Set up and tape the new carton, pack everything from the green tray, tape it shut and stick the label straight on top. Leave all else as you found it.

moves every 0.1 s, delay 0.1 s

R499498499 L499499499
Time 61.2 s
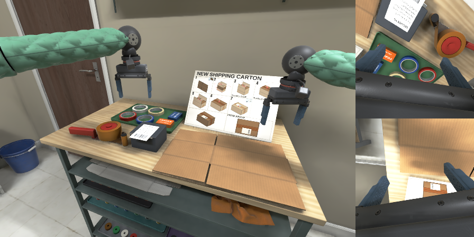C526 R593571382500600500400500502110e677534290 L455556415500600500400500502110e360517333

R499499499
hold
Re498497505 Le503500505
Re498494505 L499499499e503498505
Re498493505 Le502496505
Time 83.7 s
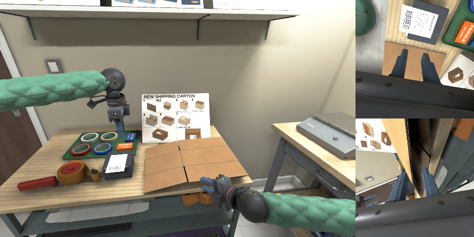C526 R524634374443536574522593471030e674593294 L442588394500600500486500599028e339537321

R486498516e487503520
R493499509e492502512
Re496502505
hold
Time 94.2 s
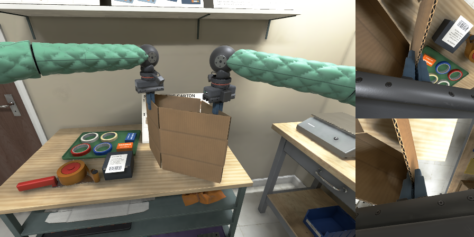C526 R537571392500600500589499546003e645534329 L470571420499600500411499454003e372514339

R494498492499508501500e495500504 L500498505501507499500e508505507
R489498489500519501500e493499505 L501498508501518500500e512507510
R487499489500524500500e491498507 L503498509501524500500e512510511
R486499489500527500500e490497507 L504499509501527499500e512512512
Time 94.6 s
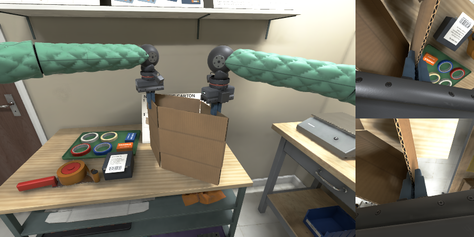C526 R534571389500600500593499536003e645532329 L470571422499600500407499464003e373514340

R485498490499528501500e490496507 L504499509500528499500e511512511
R485498489499528501500e490497507 L504499508500529499500e511513511
R484498489500529501500e490497507 L505498508501529499500e512512511
R484499489500529501500e490497507 L506499507501528499500e512512511
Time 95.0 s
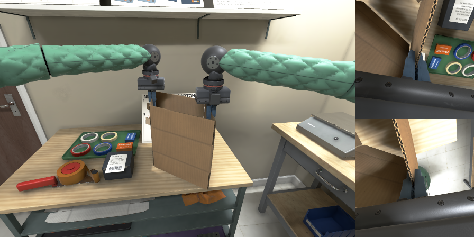C526 R529571385501600500600499498003e642529331 L471571427499600500400499502002e376517342

R483499489500529501500e488496508 L506500508500529499500e514513512
R481499489500528501500e487496508 L507500509500529499500e515512513
R479501489500528501500e486496509 L508501509500529499500
R478502489500527501500e485497510 L509501509500528499500
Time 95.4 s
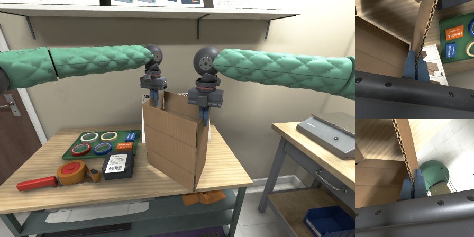C526 R522571381501600500591499458003e638525333 L473572431499600500409499542002e379519345

R478503489500527501500e484497510 L509504508500527499500
R480504490501525501500e485497509 L508505507500525499500
R481508491501523501500e487500509 L507509506500523499500
R485511494500518500521 L505511504500518500521
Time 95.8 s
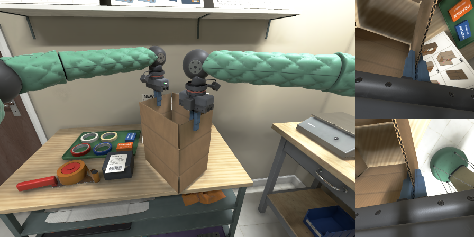C526 R513573376500600500568500427003e632522335 L477573435500600500432500573002e383523348

R492508496500510500500 L503508501500511500500
R497502498500504500500
hold
hold
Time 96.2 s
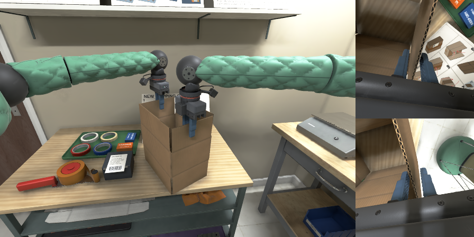C526 R510577375500600500554500416024e630522337 L478577436500600500446500584023e385525349

hold
hold
hold
R500499499
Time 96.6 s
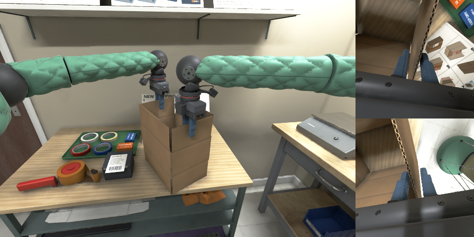C526 R509577375500600500554500416024e630522337 L478577436500600500445500584023e385525350

L499498498
hold
L499498498
hold
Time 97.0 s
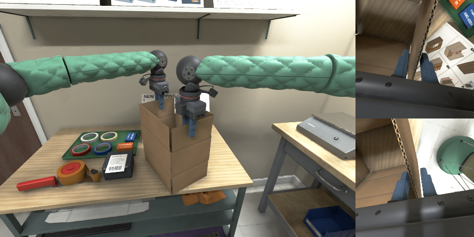C526 R509577375500600500554500416024e630522337 L478577436500600500445500584023e385525349

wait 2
R501476499 L500475498
R503455502500500500540e497485496 L502454495501501500510e511484500
R513455513500500500540e502487494 L508450482504508503500
R525468525500500500540e507499495 L515461467507517507500
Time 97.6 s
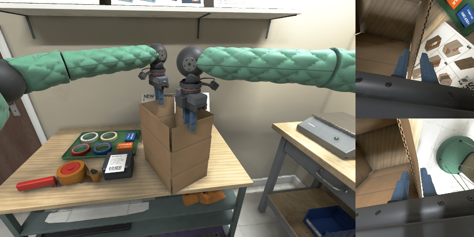C526 R510568375500600500555500416024e630518335 L478568435500600500446500584029e385521348

R534481536500500500540e510507496 L521471458510522509500
R536487543500500500540e508508498 L525477454510525511500
R530491543500501500540e502508502 L526483451510526512500
R520493541501501500526e494507507 L527487450509526514500
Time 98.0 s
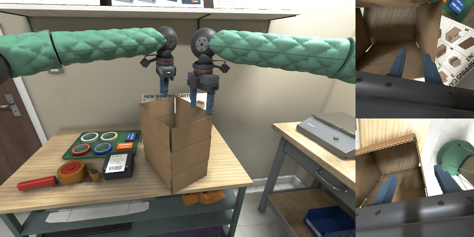C526 R522558390500600499555499416084e634517333 L486555420490598515473483595033e384510344

R507495538e486506512 L527492450508526515500
R496496536e477504517 L529496450507526516500
R484498534e469503521 L531501450507526518500
R473499531e462502523 L531505452506526520500
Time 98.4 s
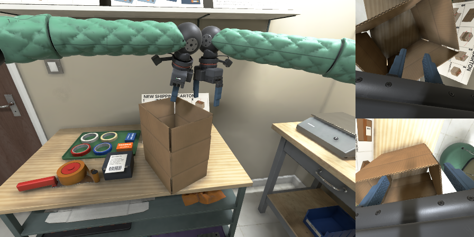C526 R527557407500600500554500416110e630518335 L497552400479592533516470594033e389500341

R461499528e453502526 L530510455505526522500
R451499526e446504528 L530515458505525524500
R446499524e442503527 L526521466504523524500e550478501
R443500522e439503524 L522527472503520524500e554475497
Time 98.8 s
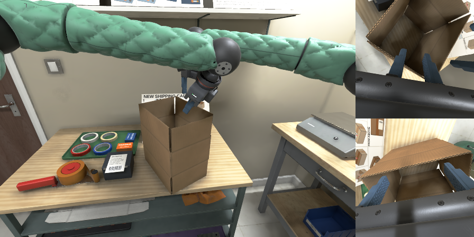C526 R513557420500600500554500416110e613517344 L511556381467579551558474577033e405491342

R441500520e436505523 L518531477503519524500e554484499
R443500518e437506520 L516532481502518522500e549496504
R463500511e458506512 L509520489501511514500
L502507496
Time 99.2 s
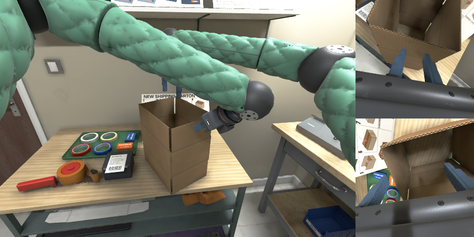C526 R490557429500600500554500416110e590517353 L519569371459564565583496556033e427482340

hold
L500498498
R499498498
hold
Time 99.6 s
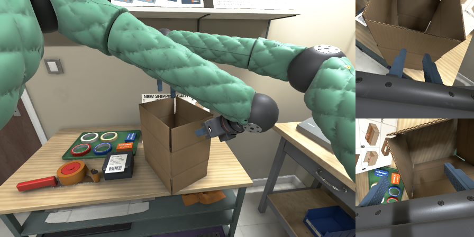C526 R487557430500600500554500416110e586517353 L520572370458561567585500553033e431482340

hold
R498499499
hold
R499498498
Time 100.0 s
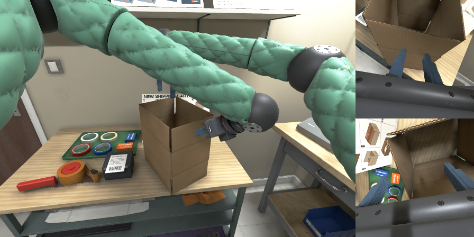C526 R486557430500600500554500416110e586517353 L520572370458562567585500553033e431482340

hold
hold
R500513498 L495502505
R500528496 L491505512
R501535495e503521506 L489506517500499500500
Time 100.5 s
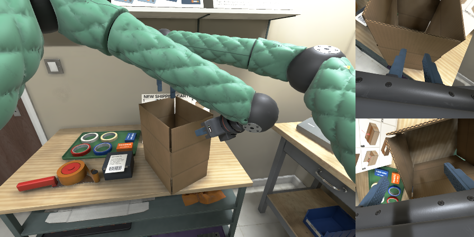C526 R486559430500600500554500416110e587518354 L519572371458562567585500553033e430482341

R503530493e505517504 L489505518
R507516487e510512501 L487503518
R511507480e515509499 L486502519
R512503478e517506497 L485503519
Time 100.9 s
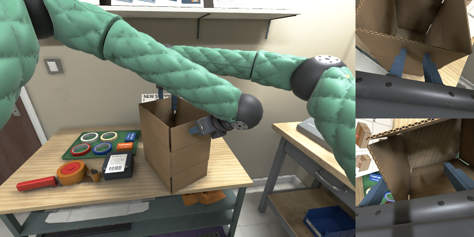C526 R488571427500600500554500416110e592523353 L515575379457562566584500554033e425484341

R512505479 L486507520
R511509480499500500500 L487514519
R511512483 L489520515
R511515483 L492524509
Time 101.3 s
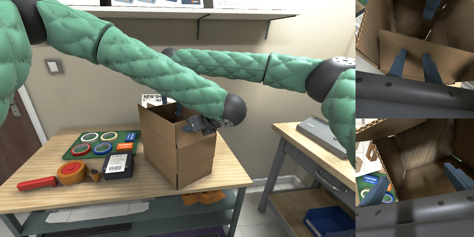C526 R493574419499600501554501416110e601524352 L510578387458561567584500554033e420488343

R510518484 L496527504
R508522485e509513500 L499522500
R507525487e506514501 L501519498
R505529489e503516503 L500516499
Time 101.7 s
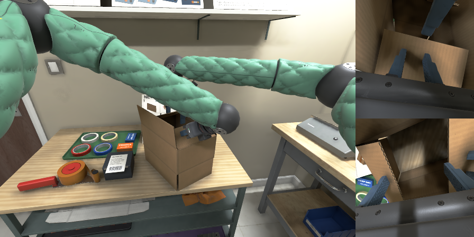C526 R497581414499600502553502415110e608527351 L508584390457560567584500554034e421492347

R503528493 L500511499499501499500
R501520496 L501497488505501503500
L503480472512500507500e527481491
L504470461516500510500e540466482
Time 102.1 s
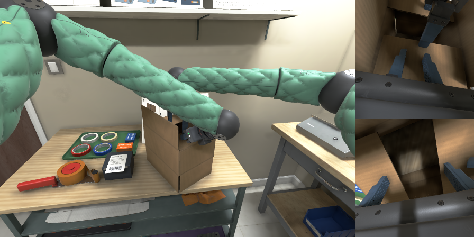C526 R499591411499600500553501415110e610531350 L508587388456558568584501554033e423492346

L500470460517500510500e550455471
L488478465517500510500e552451463
L476485470517500511500e547458464
L467490475516500511500e545467465
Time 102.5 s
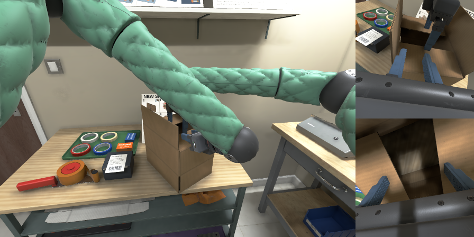C526 R499590410499600500554501416110e610531350 L507576373450533580584499554033e442473334

L464492479515499510500e546472465
L469495492510499507500e537480471
L475497507505499503500e515491487
L480498518e495500502
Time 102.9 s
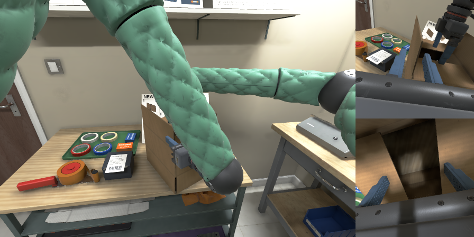C526 R499590411500600500554500416110e609531351 L494573366447508584585500553033e460459318

L483500521
L489500513
hold
hold
